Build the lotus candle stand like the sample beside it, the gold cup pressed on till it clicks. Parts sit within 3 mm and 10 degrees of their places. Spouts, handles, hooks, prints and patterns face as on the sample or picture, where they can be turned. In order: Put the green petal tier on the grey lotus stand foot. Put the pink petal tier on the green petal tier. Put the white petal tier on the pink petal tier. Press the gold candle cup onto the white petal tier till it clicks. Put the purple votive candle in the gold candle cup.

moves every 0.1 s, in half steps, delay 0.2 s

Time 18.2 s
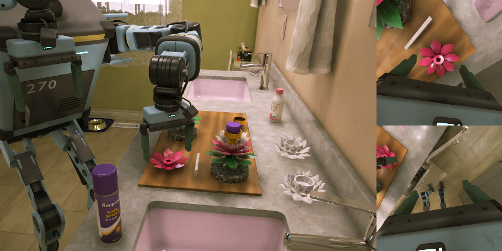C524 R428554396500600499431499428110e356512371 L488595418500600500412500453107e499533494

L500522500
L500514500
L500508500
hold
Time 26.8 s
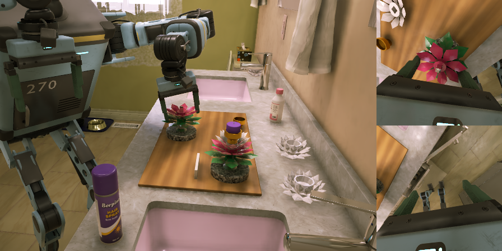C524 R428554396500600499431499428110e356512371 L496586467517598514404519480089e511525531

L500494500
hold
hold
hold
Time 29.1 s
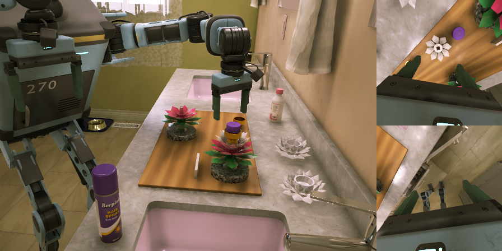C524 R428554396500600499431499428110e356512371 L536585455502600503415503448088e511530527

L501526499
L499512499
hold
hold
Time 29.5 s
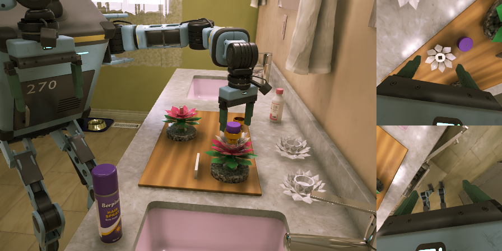C524 R428554396500600499431499428110e356512371 L537591455500600500417500444088e512533527

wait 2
L499506499
L499514499499498501500
L499524499
L499526499
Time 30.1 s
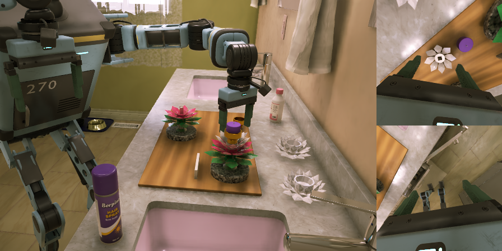C524 R428554396500600499431499428110e356512371 L537593455501600500417501444088e512534527

L499522499
L499516499
hold
L500502500
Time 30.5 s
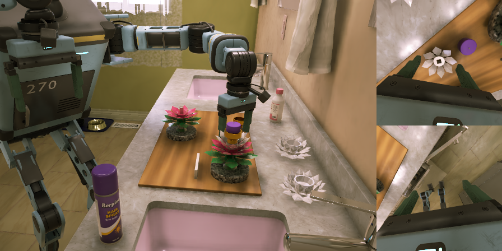C524 R428554396500600499431499428110e356512371 L536597454500600500417500444088e512536527

L501500501500500500481
hold
L500500500
hold
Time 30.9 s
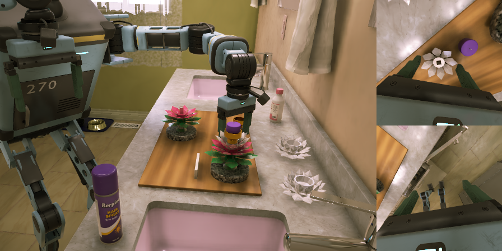C524 R428554396500600499431499428110e356512371 L536598454500600500417500444079e512537527

hold
L500500500499500499495
hold
hold
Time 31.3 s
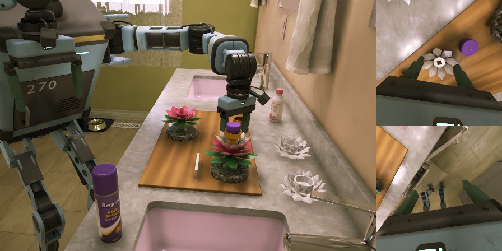C524 R428554396500600499431499428110e356512371 L536598454500600499417500444073e512537527

L500490500e500490497
L500478500e500484497
L493456501e500478503
L484438504500502500500e500474508
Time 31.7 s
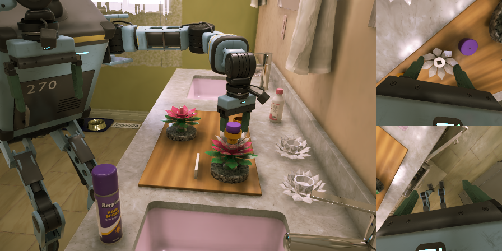C524 R428554396500600499431499428110e356512371 L536596454501600499417500443073e512535527

L474430507500508500500e499468517
L463436513501516501500e498468521
L450446514501524501500
L443458515501532501500
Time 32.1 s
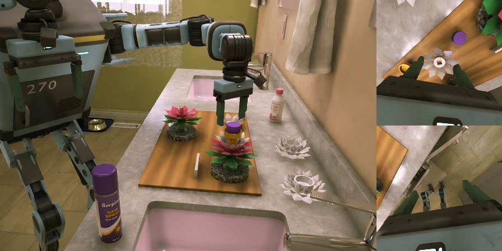C524 R428554396500600499431499428110e356512371 L530581456500600499413500451073e512529531

L440470517500536500500
L437476517500536500500
L433480519501536501500
L433480519501536501500
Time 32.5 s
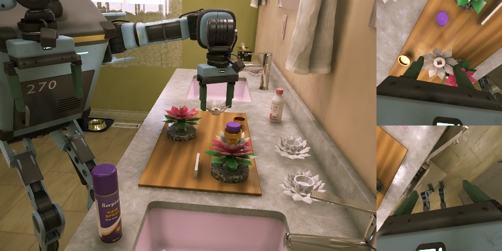C524 R428554396500600499431499428110e356512371 L518575460501600499404501472073e512526536

L433480519501536501500e498486518
L434480517499536501500e497484511
L439484516499532501500
L448490515501528501500
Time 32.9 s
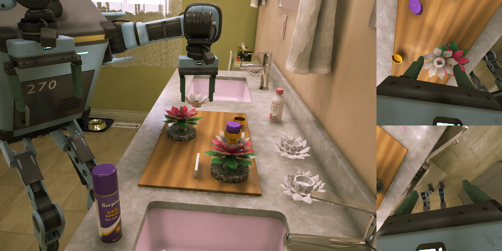C524 R428554396500600499431499428110e356512371 L502571464500600499400500502073e511523540

L466502510501522501500
L483512505500514500500
L496512501500506500500
hold
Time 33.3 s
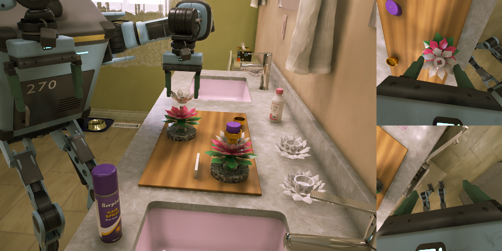C524 R428554396500600499431499428110e356512371 L496571466500600499401500515073e511524541

hold
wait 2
L499504501
L500510503
L500516503
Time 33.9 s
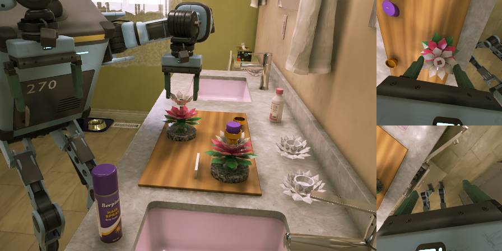C524 R428554396500600499431499428110e356512371 L495572466500600500401500516073e511524541

L500518500
L500522500
L500526500
L500524500
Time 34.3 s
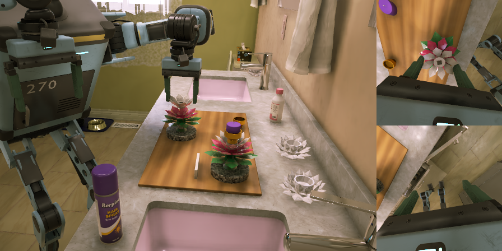C524 R428554396500600499431499428110e356512371 L495576466500600500401500516073e512526541

L499518501
hold
hold
hold
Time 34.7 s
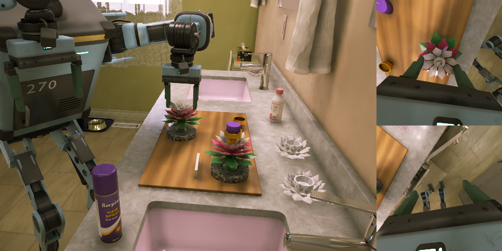C524 R428554396500600499431499428110e356512371 L495580466500600500401500516073e512528541

L499500499500500500511
hold
L500500500
hold
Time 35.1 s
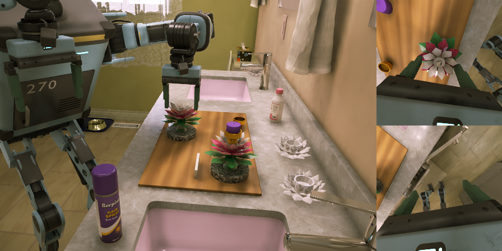C524 R428554396500600499431499428110e356512371 L495580466500600500401500516084e512528541

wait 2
L500490500
L503476500e497482503
L511454503
L524442508
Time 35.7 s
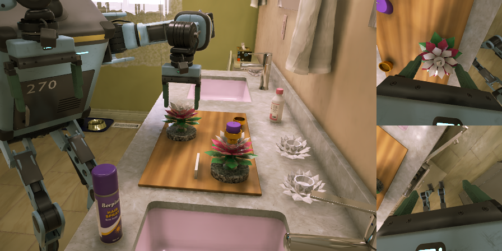C524 R428554396500600499431499428110e356512371 L496578466500600499401500516084e512526541

L549452515500498500500
L571478521500494500472
L589508529500492500500
L598532532501490499500e500516533
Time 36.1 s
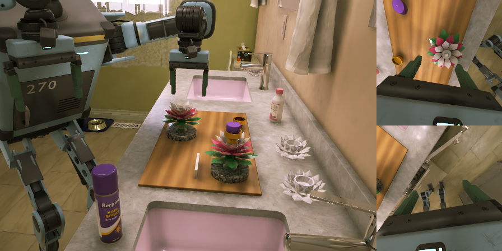C524 R428554396500600499431499428110e356512371 L507569470500600499401500513068e511524545

L602544534500490497500
L599544534500490497500
L599546534500490500500
L596546531500490500500
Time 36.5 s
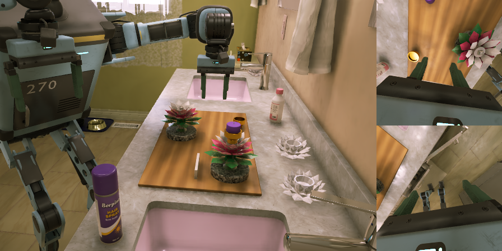C524 R428554396500600499431499428110e356512371 L529578477501600499400501506056e511528551

L578550526501490499500
L554552518500492497500
L528544510e501510501
L511530503499498499500
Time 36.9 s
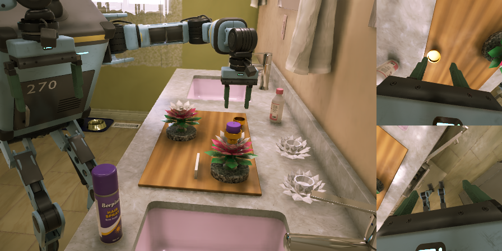C524 R428554396500600499431499428110e356512371 L543587482500600500400500500056e512534552

L503512500
L500504500
hold
hold
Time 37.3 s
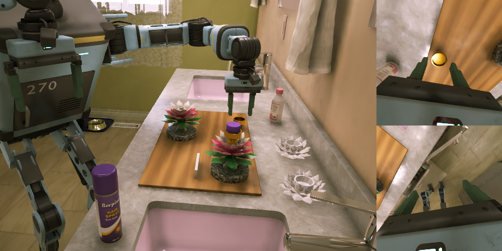C524 R428554396500600499431499428110e356512371 L545591482501600499400501499056e512534552

hold
L500504500500498500500
L500512500
L500520500501498501500
L500526500
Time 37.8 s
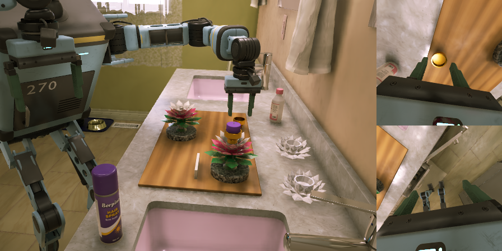C524 R428554396500600499431499428110e356512371 L545592482501600499400501498056e512535552

L500522500
L500514500
hold
L500502500
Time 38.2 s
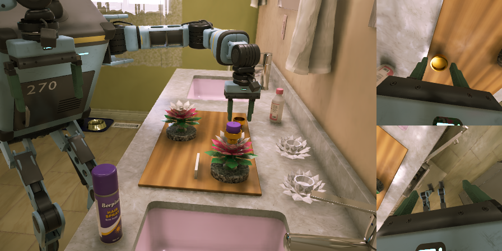C524 R428554396500600499431499428110e356512371 L545597482500600500400500498056e512536552

L500502500500500500460
L500502500500500500460
L500500500500500500460
L500500500500500500490
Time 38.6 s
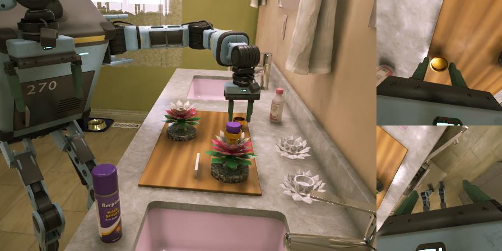C524 R428554396500600499431499428110e356512371 L545597482500600500400500498041e512537552

L500500500500500500490
L500500500500500500490
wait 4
L500490500
L499478499
L496460498
L489442497
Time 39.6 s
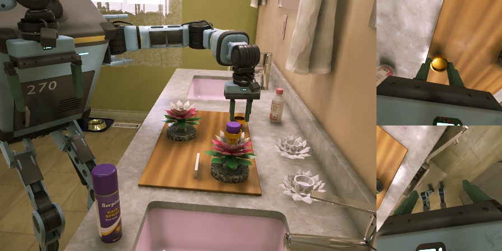C524 R428554396500600499431499428110e356512371 L544594482500600500400500498040e512536552

L476424492e499470501
L461418487e496462498
L441424478
L425440474
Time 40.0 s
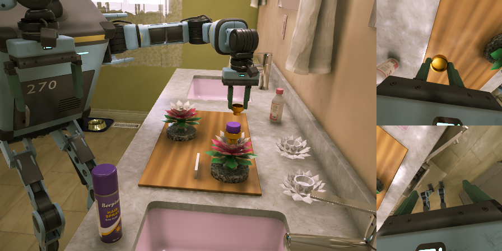C524 R428554396500600499431499428110e356512371 L540580481501600499400501498040e511530552

L412454470
L405468468
L404476466e499482479
L405480468e498478474
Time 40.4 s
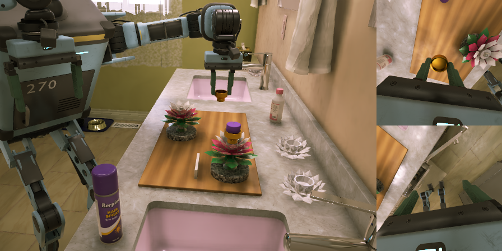C524 R428554396500600499431499428110e356512371 L519569474501600500400501498040e511526550

L406482469e498480472
L415486473e499484466
L433500478e500490476
L453518484
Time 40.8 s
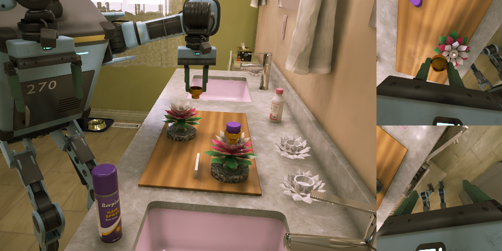C524 R428554396500600499431499428110e356512371 L502566468501600500400501498040e511522543

L475524491
L492520497
L499512501
hold
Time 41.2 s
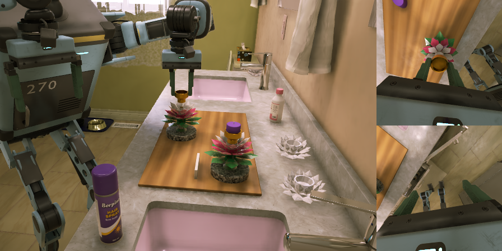C524 R428554396500600499431499428110e356512371 L495570466500600500400500498040e511522540

L500500500
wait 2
L503506500
L503512500497500500500
L503516500
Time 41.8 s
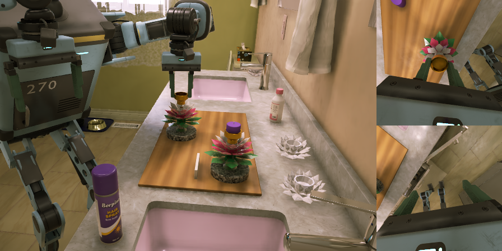C524 R428554396500600499431499428110e356512371 L495571466500600500400500498040e511523540

L500516500
L500518500
L500518500
L499522499
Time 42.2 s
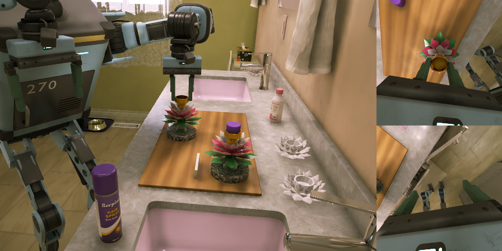C524 R428554396500600499431499428110e356512371 L495574466501600499400500498040e511525541

L499526499
L500526500
L500532500
hold
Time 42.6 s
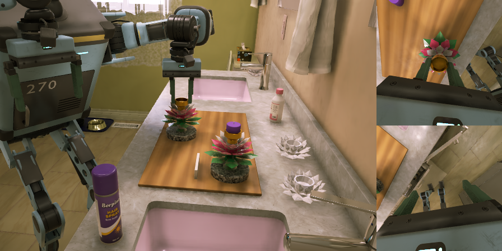C524 R427554396500600499431499428110e356512371 L495575466501600499400501498040e512525541

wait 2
L500528500
L500522500
L500514500
L500506500
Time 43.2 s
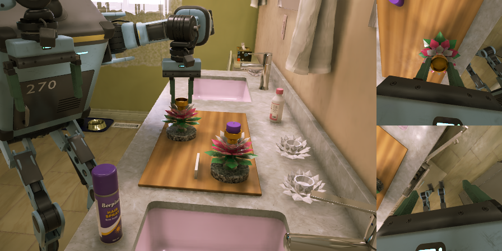C524 R427554396500600499431499428110e356512371 L495575466501600499400501498040e512526541

L500502500e499494499
L499496499e499492499
Le499492499
hold
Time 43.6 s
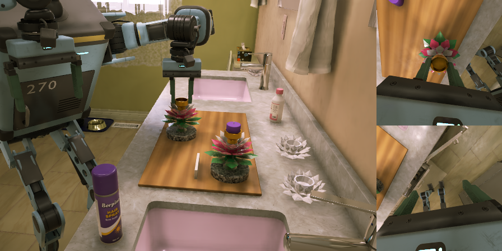C524 R428554396500600499431499428110e356512371 L495575466501600499400501498040e511525541

hold
hold
L500496500
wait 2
L500498500
L500500500500500500510
L500500500500500500508
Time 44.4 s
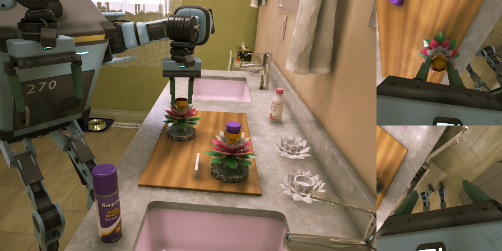C524 R428554396500600499431499428110e356512371 L495575466501600499400500498040e511524541

hold
hold
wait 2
L500492500
L503480497
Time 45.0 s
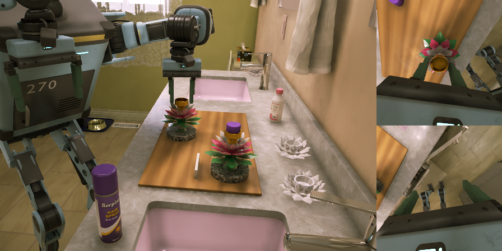C524 R428554396500600499431499428110e356512371 L495575466501600499400500498048e511524541

L513468488
L526464478
L548480464
L567502449
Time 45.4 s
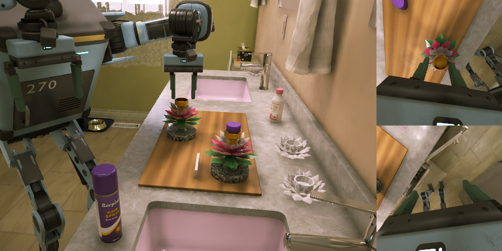C524 R427554396500600499431499428110e356512371 L498569464500600499400500498048e511522539

L577518439503498500500e497506443
L582520435e494508435
L583522434e490508433
L583528437
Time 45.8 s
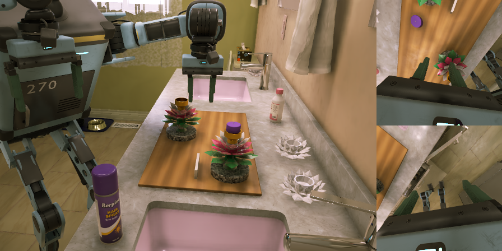C524 R428554396500600499431499428110e356512371 L516571450500600500400500497048e510524527

L576544444
L563558450
L542568466
L523566481
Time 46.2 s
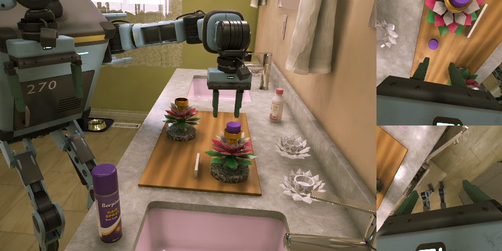C524 R428554396500600499431499428110e356512371 L531581438499600500400499497048e507529512

L510550493
L503532497
hold
L500504500
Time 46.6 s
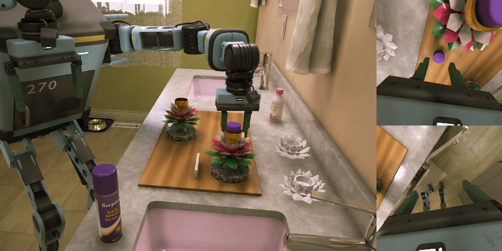C524 R428554396500600499431499428110e356512371 L533590437500600500400500497048e507535509

hold
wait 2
L501508501500498500500
L501518501
L501528501500498500500
